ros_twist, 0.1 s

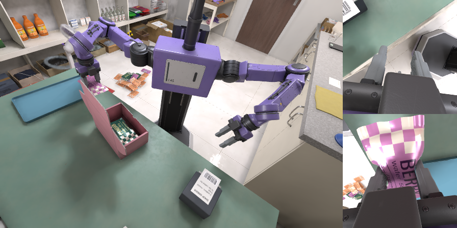R 234 -451 938, 1 -1 -100, 79 -61 1, 51. L 441 202 934, 14 -52 -84, -96 -27 0, 44. Base. Camera 851 -50 1502, -67 3 -74, -11 98 14

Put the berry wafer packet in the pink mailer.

right_twist: {linear: {x: 0.148, y: 0.184, z: -0.003}, angular: {x: 0.00, y: 0.00, z: 0.00}}
right_gripper: {position: 0.050}
left_twist: {linear: {x: 0.000, y: 0.000, z: 0.000}, angular: {x: 0.00, y: 0.00, z: 0.00}}
left_gripper: {position: 0.044}
cmd_vel: {linear: {x: 0.000, y: 0.000}, angular: {z: 0.00}}
